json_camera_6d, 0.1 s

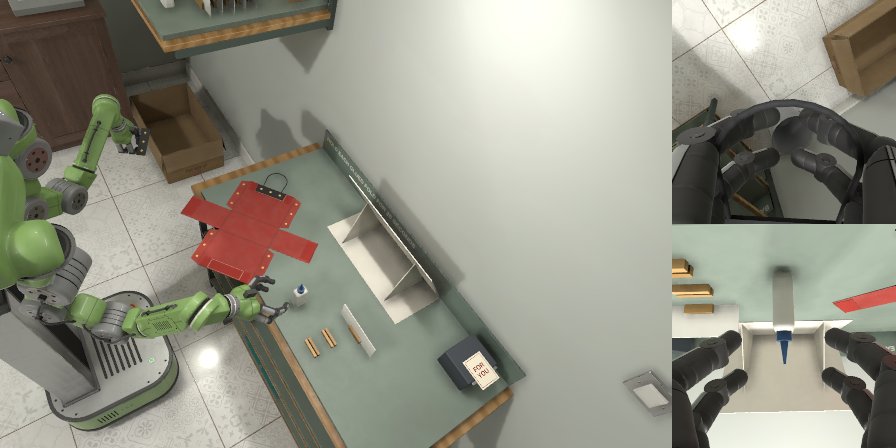R -175 210 1252, 61 0 79, -53 -74 41, 66, tips 18 -41 147, 18 41 147, -18 41 146, -18 -41 147. L -770 -295 1658, -10 30 95, 2 -95 31, 14, tips 18 19 145, 18 -11 143, -18 -11 141, -18 14 141. Base. Camera 2108, 15 -57 -81
{"right": {"position": [-0.175, 0.210, 1.252], "rotation": [-0.582, 0.676, 0.452, -0.534, -0.737, 0.414], "gripper": 0.066, "thumb": [0.018, -0.041, 0.147], "index": [0.018, 0.041, 0.147], "middle": [-0.018, 0.041, 0.146], "ring": [-0.018, -0.041, 0.147]}, "left": {"position": [-0.770, -0.295, 1.658], "rotation": [-0.994, -0.054, -0.092, 0.023, -0.951, 0.308], "gripper": 0.014, "thumb": [0.018, 0.019, 0.145], "index": [0.018, -0.011, 0.143], "middle": [-0.018, -0.011, 0.141], "ring": [-0.018, 0.014, 0.141]}, "base": [0.000, 0.000, 0.000]}

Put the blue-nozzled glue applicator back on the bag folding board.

{"right": {"position": [-0.174, 0.211, 1.255], "rotation": [-0.583, 0.676, 0.451, -0.534, -0.737, 0.414], "gripper": 0.065, "thumb": [0.018, -0.041, 0.146], "index": [0.018, 0.040, 0.147], "middle": [-0.018, 0.040, 0.146], "ring": [-0.018, -0.040, 0.147]}, "left": {"position": [-0.770, -0.295, 1.658], "rotation": [-0.994, -0.054, -0.092, 0.023, -0.951, 0.309], "gripper": 0.011, "thumb": [0.018, 0.019, 0.144], "index": [0.018, -0.009, 0.143], "middle": [-0.018, -0.004, 0.139], "ring": [-0.018, 0.004, 0.139]}, "base": [0.000, 0.000, 0.000]}
